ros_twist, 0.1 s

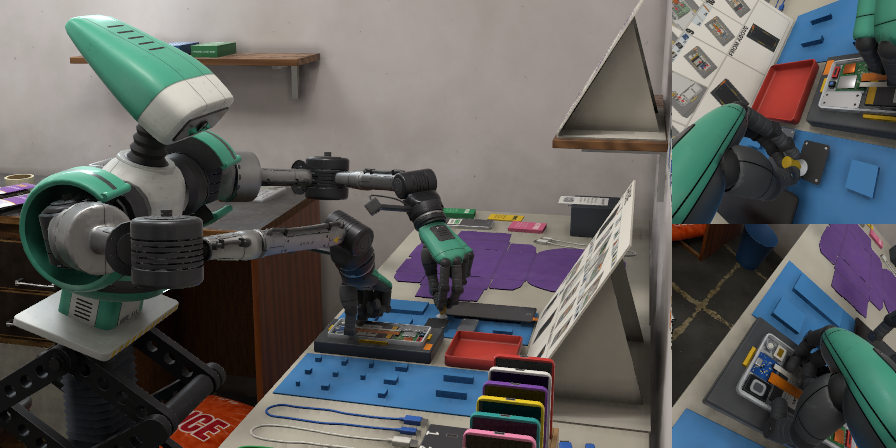R 483 -12 22, 0 -6 -100, 0 100 -6, 17, tips 17 24 106, 17 70 108, 6 44 74, -10 40 66, -21 39 60. L 605 117 47, 3 -3 -100, -70 71 -4, 4, tips 16 -37 125, 25 -56 126, 7 -56 125, -10 -43 56, -22 -42 51. Base. Camera 907 -1483 614, -29 92 -25, 96 29 -2

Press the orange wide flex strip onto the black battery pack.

right_twist: {linear: {x: 0.000, y: 0.000, z: 0.000}, angular: {x: 0.00, y: 0.00, z: 0.00}}
right_gripper: {position: 0.017}
right_thumb: {thumb_x: 0.000, thumb_y: 0.000, thumb_z: 0.000}
right_index: {index_x: 0.000, index_y: 0.000, index_z: 0.000}
right_middle: {middle_x: 0.000, middle_y: 0.000, middle_z: 0.000}
right_ring: {ring_x: 0.000, ring_y: 0.000, ring_z: 0.000}
right_little: {little_x: 0.000, little_y: 0.000, little_z: 0.000}
left_twist: {linear: {x: 0.000, y: 0.000, z: 0.000}, angular: {x: 0.00, y: 0.00, z: 0.00}}
left_gripper: {position: 0.000}
left_thumb: {thumb_x: -0.011, thumb_y: -0.006, thumb_z: -0.004}
left_index: {index_x: 0.000, index_y: 0.000, index_z: 0.000}
left_middle: {middle_x: 0.000, middle_y: 0.000, middle_z: 0.000}
left_ring: {ring_x: 0.000, ring_y: 0.000, ring_z: 0.000}
left_little: {little_x: 0.000, little_y: 0.000, little_z: 0.000}
cmd_vel: {linear: {x: 0.000, y: 0.000}, angular: {z: 0.00}}
